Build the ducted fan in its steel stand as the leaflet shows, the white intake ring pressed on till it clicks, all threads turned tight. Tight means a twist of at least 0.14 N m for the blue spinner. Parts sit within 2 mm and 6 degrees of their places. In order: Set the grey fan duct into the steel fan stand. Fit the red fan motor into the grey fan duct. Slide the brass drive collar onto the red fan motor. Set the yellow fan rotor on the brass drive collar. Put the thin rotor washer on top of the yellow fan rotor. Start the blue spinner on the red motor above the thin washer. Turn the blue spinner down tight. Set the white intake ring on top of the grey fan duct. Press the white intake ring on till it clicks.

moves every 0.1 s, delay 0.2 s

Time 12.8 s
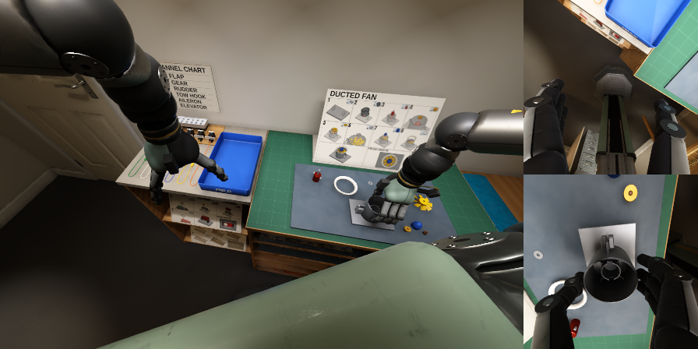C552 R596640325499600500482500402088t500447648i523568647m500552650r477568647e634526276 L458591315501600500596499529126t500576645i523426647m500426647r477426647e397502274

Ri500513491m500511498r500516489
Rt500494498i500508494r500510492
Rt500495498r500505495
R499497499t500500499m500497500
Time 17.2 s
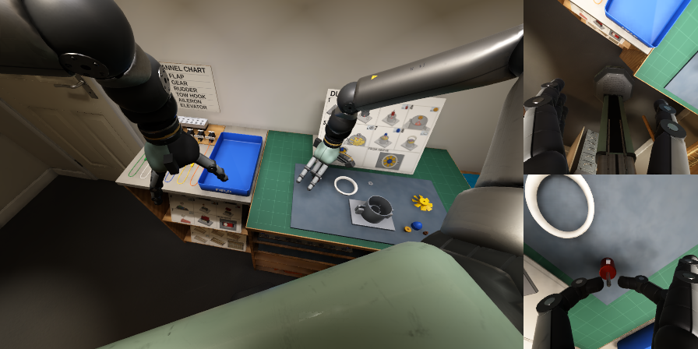C552 R554642363494600495429493430018t500481629i523598633m500517630r477603629e599524323 L459591315501600500596499529126t500576645i523426647m500426647r477426647e397502274

Rt500505500m500496500
hold
Rm500495500
Rt500504500m500495500
hold
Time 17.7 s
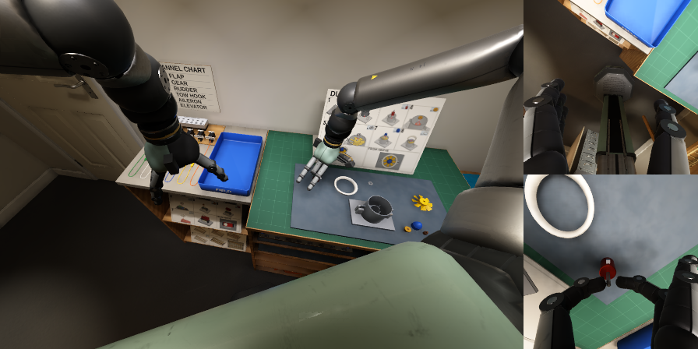C552 R554642363494600496429493430010t500485629i523598633m500513630r477603629e599524323 L459591315501600500596499529126t500576645i523426647m500426647r477426647e397502274

Rt500503500m500495500
Rt500504500m500495500
Rt500502500m500495500
Rt500501499i500504496m500498499r500499501
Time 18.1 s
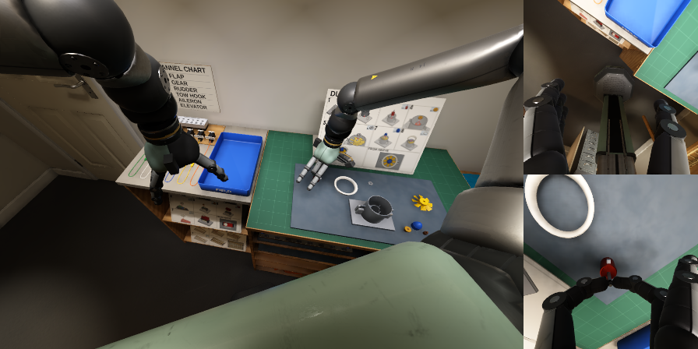C552 R554642363494600496429493430003t500488629i523598633m500509631r477603629e599524323 L459591315501600500596499529126t500576645i523426647m500426647r477426647e397502274

Rt500503497i500502498m500494496r500496504
Rt500506495i500499501m500490493r500494505
Rt500507495i500496503m500490493r500494505
Rt500508496i500495504m500489493r500494505
